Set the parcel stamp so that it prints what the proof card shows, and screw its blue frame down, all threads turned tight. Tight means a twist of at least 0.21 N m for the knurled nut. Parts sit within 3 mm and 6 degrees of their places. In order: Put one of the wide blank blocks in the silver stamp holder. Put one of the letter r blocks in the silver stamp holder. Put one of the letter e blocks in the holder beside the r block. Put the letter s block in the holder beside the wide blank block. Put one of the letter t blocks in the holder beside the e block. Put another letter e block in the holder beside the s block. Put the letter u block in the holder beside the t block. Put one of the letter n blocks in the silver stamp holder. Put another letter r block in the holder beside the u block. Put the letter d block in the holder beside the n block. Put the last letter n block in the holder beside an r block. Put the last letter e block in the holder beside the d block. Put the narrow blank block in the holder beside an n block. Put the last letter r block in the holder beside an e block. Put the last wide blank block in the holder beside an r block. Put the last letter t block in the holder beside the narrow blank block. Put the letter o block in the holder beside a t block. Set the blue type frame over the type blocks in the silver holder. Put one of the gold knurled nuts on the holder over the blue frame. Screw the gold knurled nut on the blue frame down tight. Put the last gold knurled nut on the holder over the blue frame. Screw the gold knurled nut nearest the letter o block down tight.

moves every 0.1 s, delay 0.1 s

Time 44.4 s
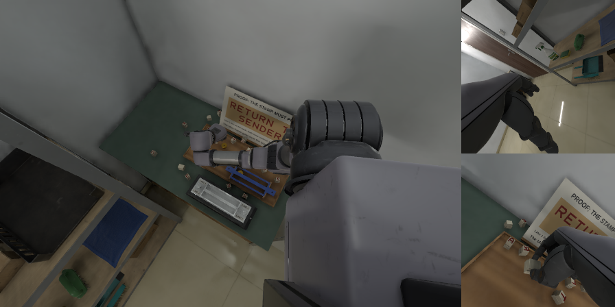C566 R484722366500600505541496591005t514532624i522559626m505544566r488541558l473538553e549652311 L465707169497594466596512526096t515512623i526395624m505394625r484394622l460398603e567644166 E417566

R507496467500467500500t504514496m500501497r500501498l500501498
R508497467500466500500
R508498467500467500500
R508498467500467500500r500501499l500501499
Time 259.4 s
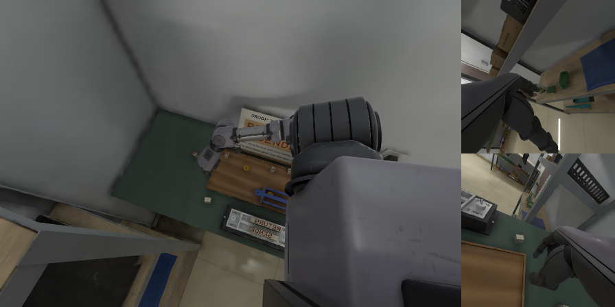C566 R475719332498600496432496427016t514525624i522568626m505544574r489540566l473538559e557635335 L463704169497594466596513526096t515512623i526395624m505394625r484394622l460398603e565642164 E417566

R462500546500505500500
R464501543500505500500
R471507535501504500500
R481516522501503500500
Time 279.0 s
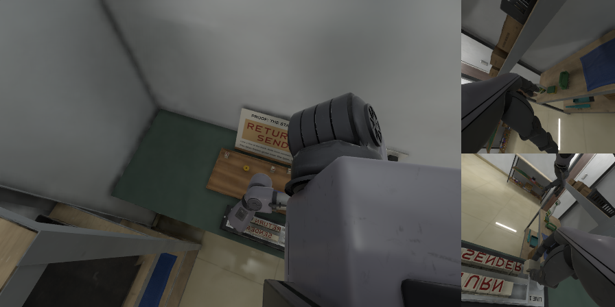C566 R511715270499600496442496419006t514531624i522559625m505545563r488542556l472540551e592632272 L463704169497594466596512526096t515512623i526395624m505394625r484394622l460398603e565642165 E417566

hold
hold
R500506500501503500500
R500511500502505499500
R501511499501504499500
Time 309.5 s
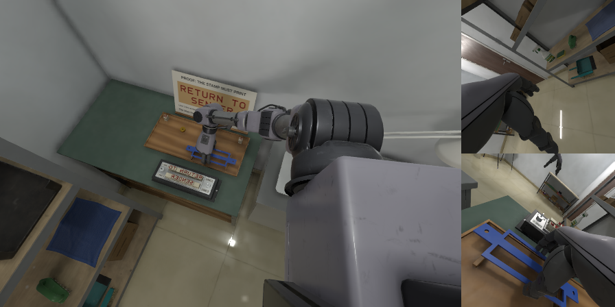C566 R477733351499600500466499406067t515504625i524587625m505587625r489540564l473538557e538642336 L463709168496594466596512525096t515512623i526395624m505394625r484394622l460398603e565647163 E417566

R483467482l500500498
R475479474m500491499r500500497l500500498
R471491470
R468497467t501518500r500501497l500501498
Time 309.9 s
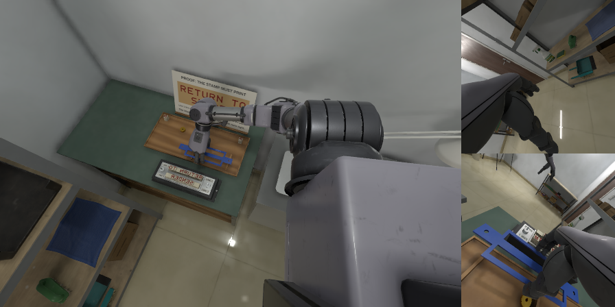C566 R471719344500600500467500406067t515504625i524586626m505586625r489540560l473538555e544640338 L463709169497594466596512525096t515512623i526395624m505394625r484394622l460398603e565647163 E417566

R468499467
R468500468
R470501470r500501498l500501498
R476506475
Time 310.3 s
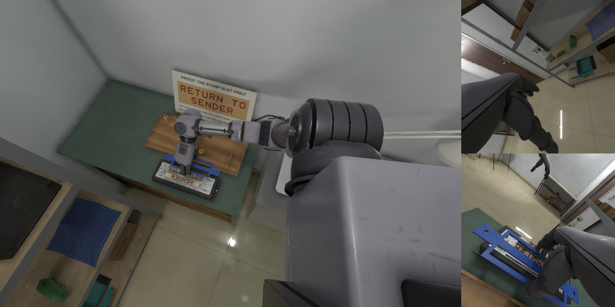C566 R457719330500600499466499406067t515504625i524586626m505586625r488541558l473538553e534648327 L463709169496594466596513525096t515512623i526395624m505394625r484394622l460398603e565647163 E417566

R482512481
R491513491
R497511497
R500507500500500500500
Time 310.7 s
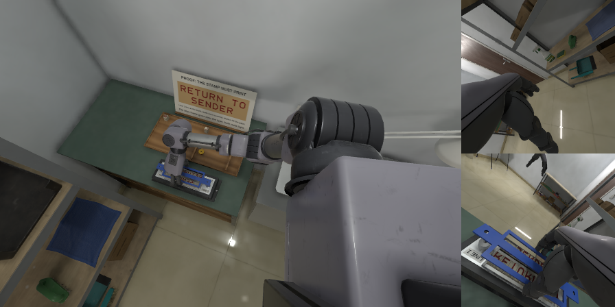C566 R449723322500600499467499406067t515504625i524586626m505586625r488542556l472539551e525651318 L463709168496594466596513525096t515512623i526395624m505394625r484394622l460398603e565647163 E417566

hold
hold
hold
hold
hold
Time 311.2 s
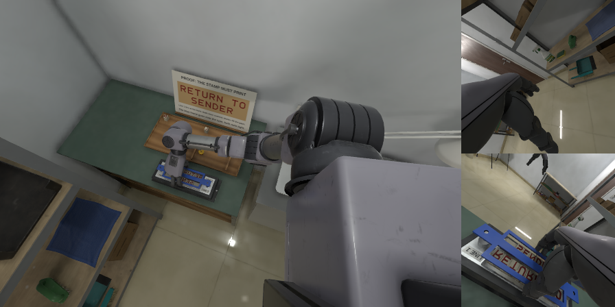C566 R449725322500600499467499406067t515504625i524586626m505586625r488542556l472539551e524651318 L463709169496594466596512525096t515512623i526395624m505394625r484394622l460398603e565647163 E417566

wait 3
R500500500501500501500
hold
R500501500
R499501500500500501500
hold
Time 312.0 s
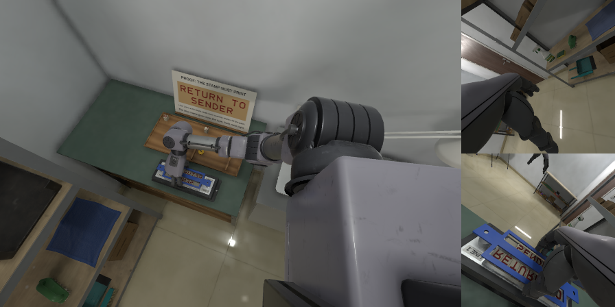C566 R449725322499600500467500406067t515504625i524586626m505586625r488542556l472539551e525651317 L463709169496594466596512525096t515512623i526395624m505394625r484394622l460398603e565647163 E417566

hold
R500500500501500501500
R500501500
R500503500t502518500r500501500l500501500
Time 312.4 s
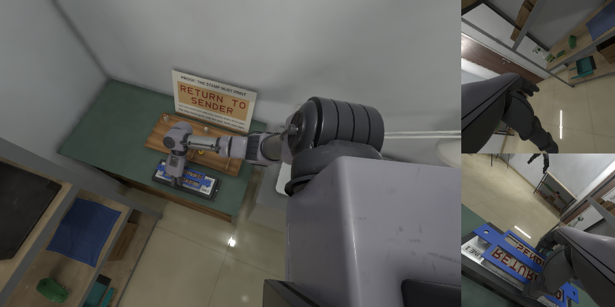C566 R449725322497600501467500406067t515504625i524586626m505586625r488542556l472539551e526651317 L463709169496594466596512525096t515512623i526395624m505394625r484394622l460398603e565647163 E417566

R500503500
R500503500
R500503500
hold
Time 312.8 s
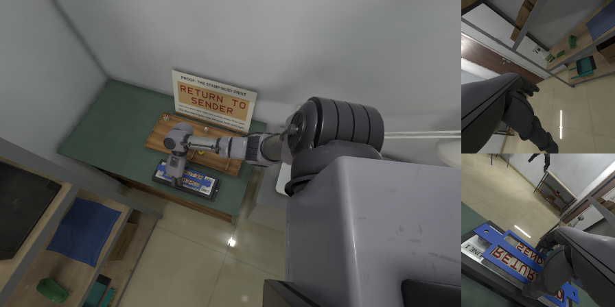C566 R449727322497600501467500406067t515504625i524586626m505586625r488543556l472540551e525651317 L463709169496594466596512525096t515512623i526395624m505394625r484394622l460398603e565647163 E417566

hold
R500500500
hold
hold
hold
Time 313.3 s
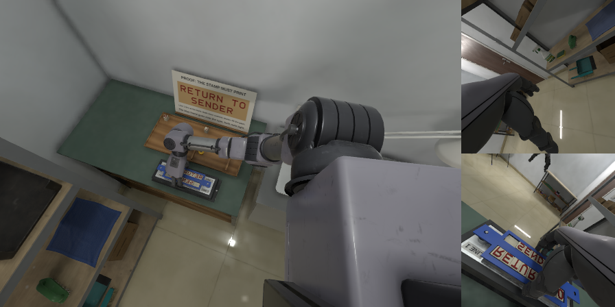C566 R449727322497600501467500406067t515504625i524586626m505586625r488543556l472540551e525651317 L463709169496594466596512525096t515512623i526395624m505394625r484394622l460398603e565647163 E417566

R500495500
R500491500
R500493500
R500497500
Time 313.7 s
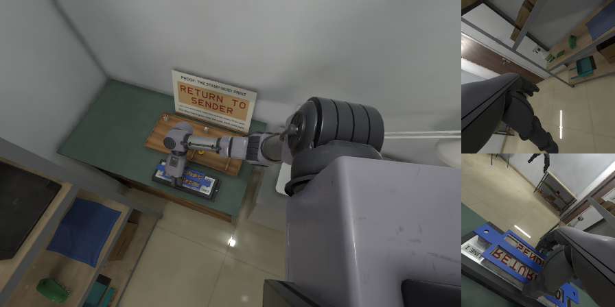C566 R449725322497600501467500406067t515504625i524586626m505586625r488543556l472540551e526651317 L463709169496594466596512525096t515512623i526395624m505394625r484394622l460398603e565647163 E417566

hold
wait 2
R500502500
R500503500
R499504500
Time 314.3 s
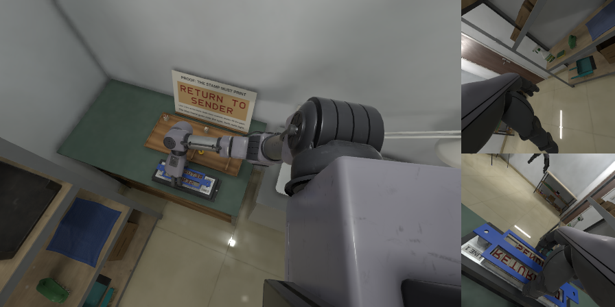C566 R449725322497600501467500406067t515504625i524586626m505586625r488543556l472540551e526651317 L463709169496594466596512525096t515512623i526395624m505394625r484394622l460398603e565647163 E417566

R499503500
R500503500
R500503500
hold
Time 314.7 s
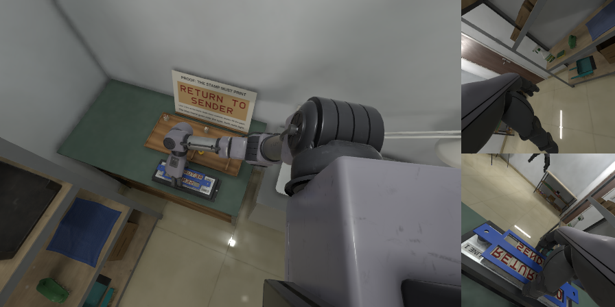C566 R449726322497600501467500406067t515504625i524586626m505586625r488543556l472540551e525651317 L463709169496594466596512525096t515512623i526395624m505394625r484394622l460398603e565647163 E417566

hold
hold
hold
hold
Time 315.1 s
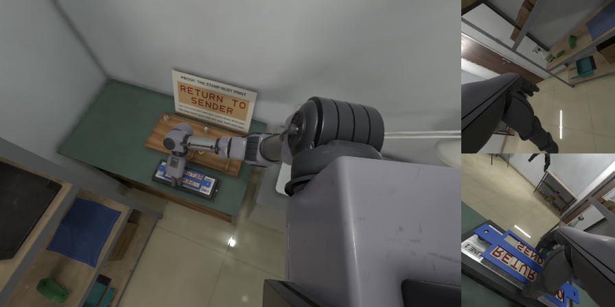C566 R449727322497600501467500406067t515504625i524586626m505586625r488543556l472540551e525651317 L463709169496594466596512525096t515512623i526395624m505394625r484394622l460398603e565647163 E417566

R500495500t500518499
R500491500
R500493500
hold
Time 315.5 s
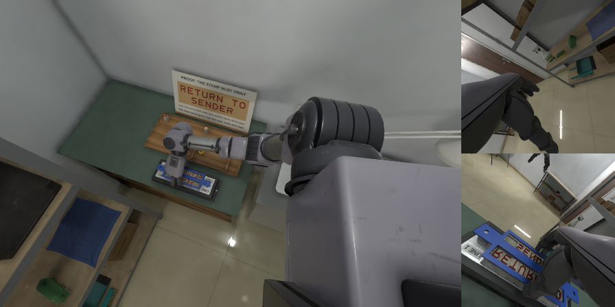C566 R449725322497600501467500406067t515504625i524586626m505586625r488543556l472540551e526651317 L463709169496594466596512525096t515512623i526395624m505394625r484394622l460398603e565647163 E417566

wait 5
Rt502518500
hold
R499500500
hold
hold
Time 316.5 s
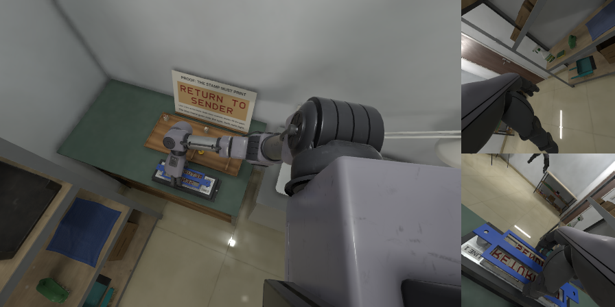C566 R449725322497600501467500406067t515504625i524586626m505586625r488543556l472540551e526651317 L463709169496594466596512525096t515512623i526395624m505394625r484394622l460398603e565647163 E417566

R500501500499500500500
R501502501
R500502501
R500503500500500501500
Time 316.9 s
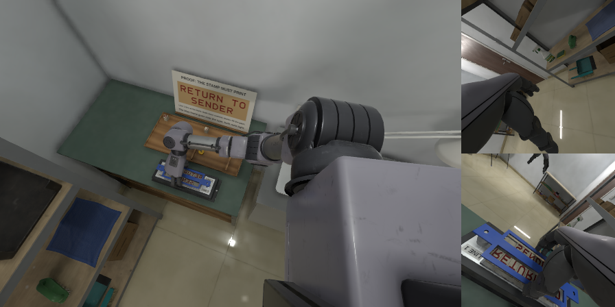C566 R449725322497600500467499406067t515504625i524586626m505586625r488543556l472540551e525651317 L463709169496594466596512525096t515512623i526395624m505394625r484394622l460398603e565647163 E417566

R500503500
R501503500
R500502500
R499502500
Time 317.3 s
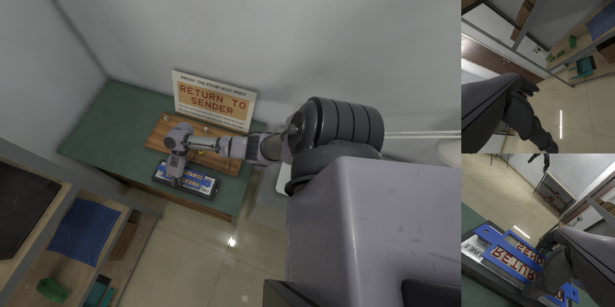C566 R449727322496600500467499406067t515504625i524586626m505586625r488543556l472540551e525651317 L463709169496594466596512525096t515512623i526395624m505394625r484394622l460398603e565647163 E417566

R500502500
hold
hold
hold
hold
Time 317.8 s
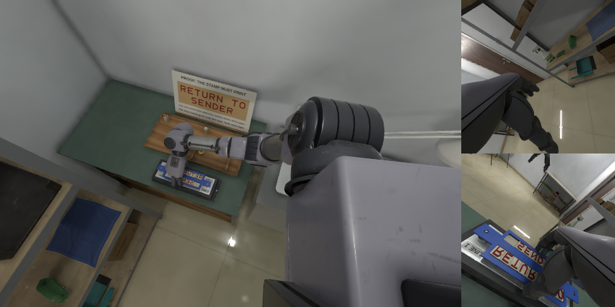C566 R449727322496600500467499406067t515504625i524586626m505586625r488543556l472540551e525651317 L463709169496594466596512525096t515512623i526395624m505394625r484394622l460398603e565647163 E417566

R500503500
R500506500
R499507500
R500506500
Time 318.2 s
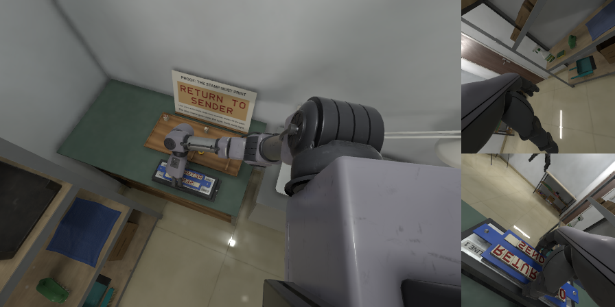C566 R449729322496600500467499406067t515504625i524586626m505586625r488543556l472540551e523651316 L463709169496594466596512525096t515512623i526395624m505394625r484394622l460398603e565647163 E417566

R500503500
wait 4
Rt501509500i500495500m500496500
Rt501500500i500499500m500499500
Rt500499500i500501500m500501500
Ri500501500
Rt499500500i500501500m500501500
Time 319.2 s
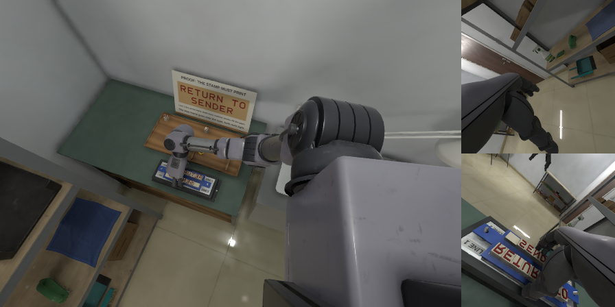C566 R449730322496600500467499406071t515502624i524587626m505587625r488543556l472540551e523651316 L463709169496594466596512525096t515512623i526395624m505394625r484394622l460398603e565647163 E417566

Rt500499500i500502500m500502500
Rt500497500i500503500m500503500
hold
Rt500499500i500504500m500504500r500499503l500499503
Rm500504500r500498506l500499504
R500496500t500502500m500503500r500497507l500499504
R500487500i500501500r500498506l500499504
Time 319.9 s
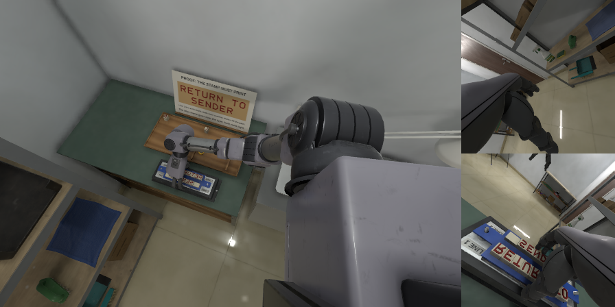C566 R449730322496600500467499406078t515499624i525592626m505592625r488542559l472539554e523651316 L463709169496594466596512525096t515512623i526395624m505394625r484394622l460398603e565647163 E417566

R500474500t500501500r500499504l500499504
R500462500r500500503
R500460500l500499502
R501468501
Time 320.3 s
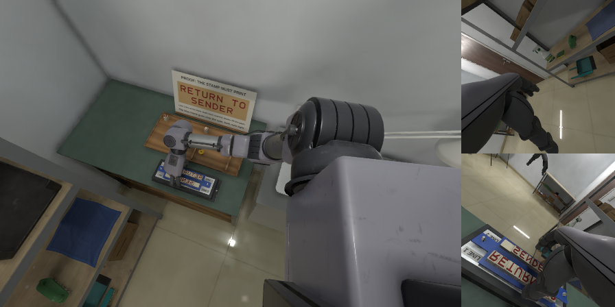C566 R449720322496600500467499406078t515500624i525593626m505593625r489540565l473538558e528651319 L463709168497594466596512525096t515512623i526395624m505394625r484394622l460398603e565647163 E417566

R500482500
R500492500
hold
R500500500
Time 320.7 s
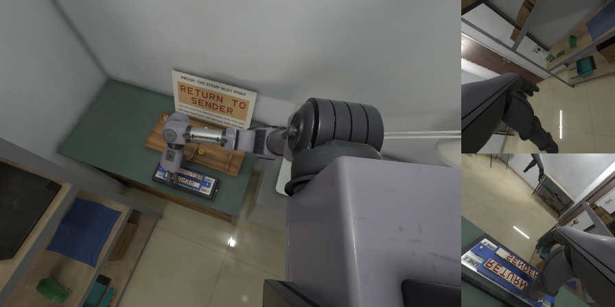C566 R449711322496600500467499406078t515500624i525593626m505593625r489540566l473537559e531650322 L463709169496594466596512525096t515512623i526395624m505394625r484394622l460398603e565647163 E417566

hold
B500500503
B498498512
B495495525
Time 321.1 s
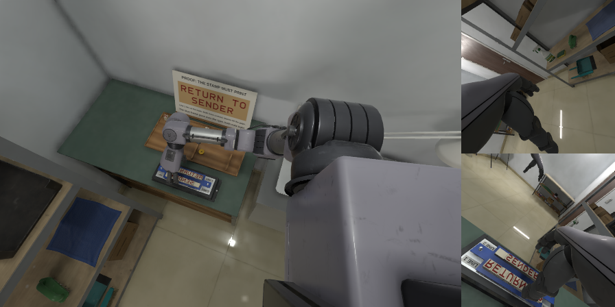C566 R448711322496600500467499406078t515500624i525593626m505593625r489540566l473537559e531650322 L463709168497594466596512525096t515512623i526395624m505394625r484394622l460398603e565647163 E417566

B492492538
B490490550
B488488561
B487486569
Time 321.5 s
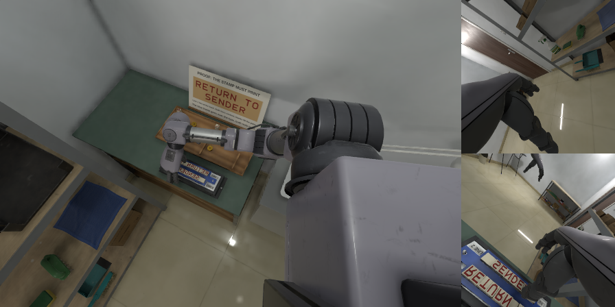C566 R447705321496600500470499404078t515500624i525593626m505593625r489540566l473537559e530644325 L467704169498594466595512528096t515512623i526395624m505394625r484394622l460398603e566641166 E417566

B486485573
B485485575
B485485576
B486485573
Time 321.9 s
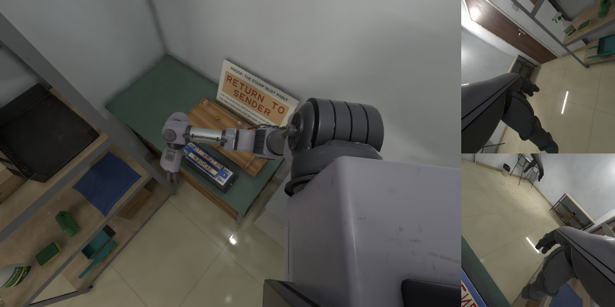C567 R446706320496600500469499405078t515500624i525593626m505593625r489540566l473537559e529645322 L463704167497594467596512527096t515512623i526395624m505394625r484394622l460398603e562642162 E417566

B487486569
B488488560
B489490552
B492492540
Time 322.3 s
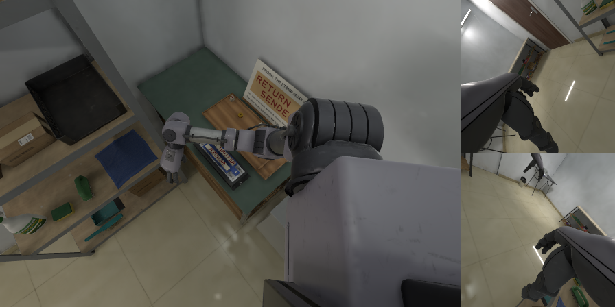C566 R447705319497600500472499404078t515500624i525593626m505593625r489540566l473537559e529644324 L469704167498594466595512530096t515512623i526395624m505394625r484394622l460398603e571641166 E417566

B494494529
B497497516
hold
hold
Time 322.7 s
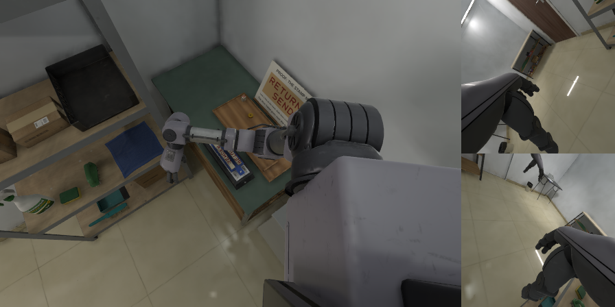C566 R449705322497600500468499405078t515500624i525593626m505593625r489540566l473537559e531644323 L466704169497594466596512526096t515512623i526395624m505394625r484394622l460398603e567641165 E417566

hold
hold
hold
hold
R502497506500504500500t500503500i500498500m500497500
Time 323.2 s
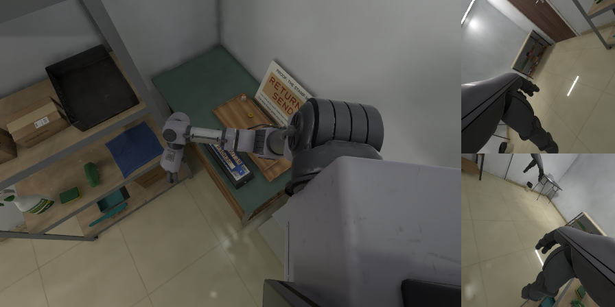C566 R449705322496600500468499405078t515500624i525593626m505593625r489540566l473537559e531644323 L465704169497594466596512526096t515512623i526395624m505394625r484394622l460398603e567641165 E417566

R505495513500508500500t500507500i499494500m500493500
R511496527500516500500t500510500i499491500m500490500
R516499540500525500500t500511500i499489500m500489500
R520500550500531500500t500511500i499489500m500489500
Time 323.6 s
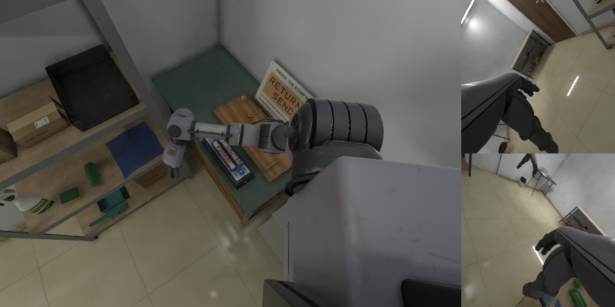C566 R451704328496600500456499410066t515506624i524587626m505587625r489540566l473537559e536642329 L465704168497594466596512526096t515512623i526395624m505394625r484394622l460398603e567641165 E417566

R521500553500533500500t500510500i499489500m500489500
R522500555500535500500t500509500i500495500m500495500
R522500556500536500500t500502500i500495500m500495500
R522500555500535500500t500503500i500496500m500497500
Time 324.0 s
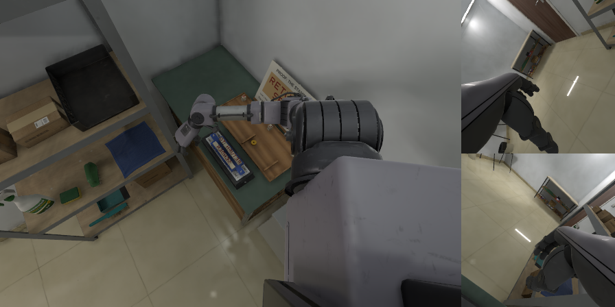C566 R459703350498600502419499441042t515519625i523575626m505575625r489540566l473537559e552629345 L465704169497594467596512526096t515512623i526395624m505394625r484394622l460398603e567641165 E417566

R522501555500535501500t500501500i500497500m500498500
R522501556500535501500t500507499i500495499m500496499r500500499l500500499
R522501556500535500500t500502500i500499500m500499500r500500501l500500501
R522501557501535500500r500500501
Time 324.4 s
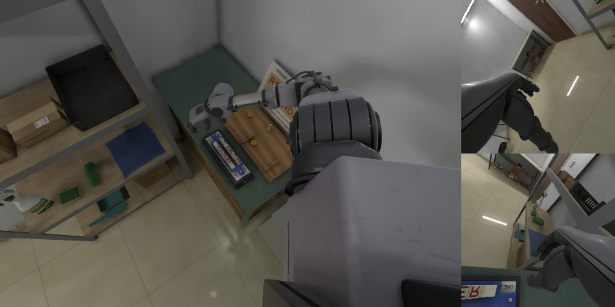C566 R469703374499600502401499489035t515521624i523571626m505572625r489540566l473537559e561617353 L466704169497594467596512526096t515512623i526395624m505394625r484394622l460398603e567641165 E417566

R522501555501535500500i500502500r500500501l500500501
R523501556501536500500
R524502554501535500500
R531505549500535500500
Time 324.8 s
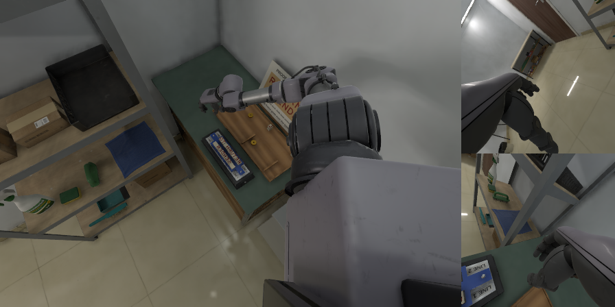C566 R478703398500600502409499541034t515523625i523571625m505571625r489540567l473537560e563615354 L465704169497594466596512526096t515512623i526395624m505394625r484394622l460398603e567641165 E417566

R540508542500535500500
R551512528501533499500
R558515515501529500500
R560517501500523500500
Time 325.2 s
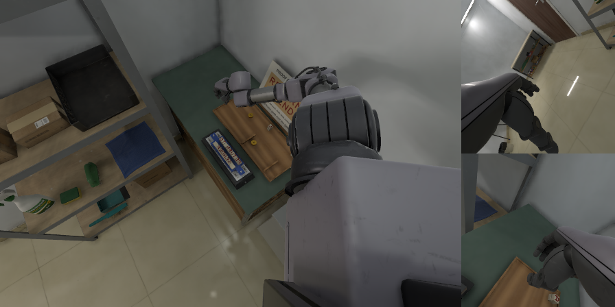C566 R494706416500600501439500580034t515523625i523572625m505571625r489540567l473537560e564615353 L465704169497594466596512526096t515512623i526395624m505394625r484394622l460398603e567641165 E417566

R559518493500518500500
R554522489500515501500
R547527489500513501500
R530532493500509500500
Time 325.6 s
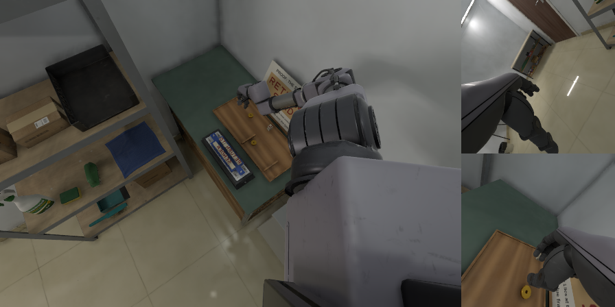C566 R519714414500600501465499594034t515522625i523572625m505571625r489540567l473537560e575613349 L466704169497594466596512526096t515512623i526395624m505394625r484394622l460398603e567641165 E417566

R514534497500505500500
R503526498
R501516499
R501508501
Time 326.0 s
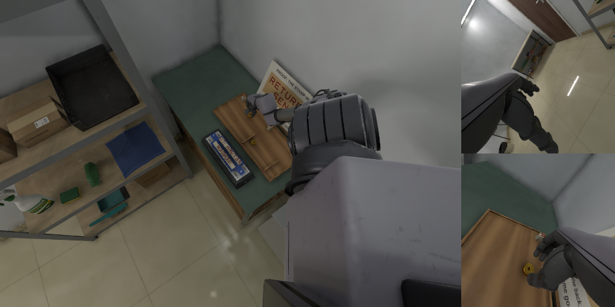C566 R527727412500600501473499596034t515522625i523572625m505571625r489540567l473537560e572625341 L465704168497594466596513526096t515512623i526395624m505394625r484394622l460398603e567641165 E417566

hold
hold
hold
hold
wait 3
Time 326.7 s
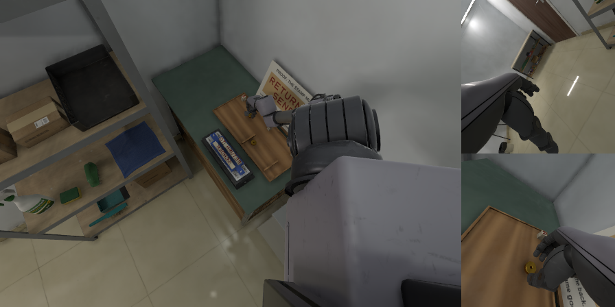C566 R528729412500600501473499596034t515522625i523572625m505571625r489540567l473537560e570627340 L465704169497594466596512526096t515512623i526395624m505394625r484394622l460398603e567641165 E417566

R501499500
hold
hold
hold
R500506503
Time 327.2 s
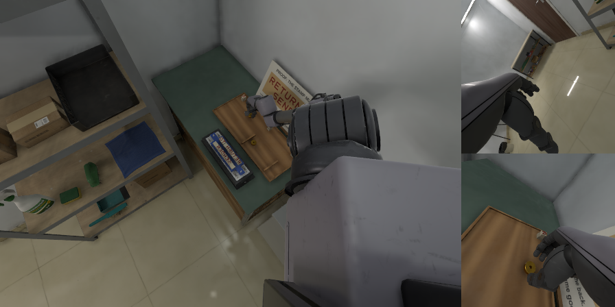C566 R528729412500600501473499596034t515522625i523572625m505571625r489540567l473537560e571627340 L465704169497594466596512526096t515512623i526395624m505394625r484394622l460398603e567641165 E417566

R501512505
R499514504
R500515503t500502500i500499500m500498500
R500512502t500506500i500496500m500495500
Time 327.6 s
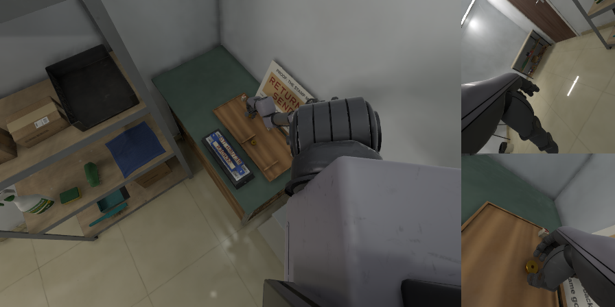C566 R528734414500600501473499596034t515523625i523572625m505571625r489540567l473537560e563632337 L465704169497594466596513526096t515512623i526395624m505394625r484394622l460398603e567641165 E417566

R500509500m500495500
Rt500505500i500495500m500495500
R501503499t500506500i500495500m500495500
R500503498500500500500m500495500
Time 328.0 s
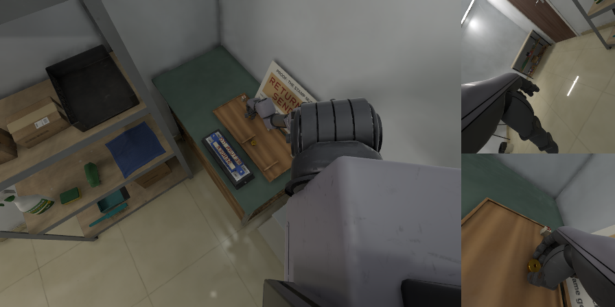C566 R528736415499600500473499596027t515524625i522567625m505565625r489540567l473537560e559634337 L465704169497594466596512526096t515512623i526395624m505394625r484394622l460398603e567641165 E417566

Ri500495500m500495500
Rt499509499i500495500m500495500
Rt498510499i500495500m500495500
Rt497506499i500501500m500495500
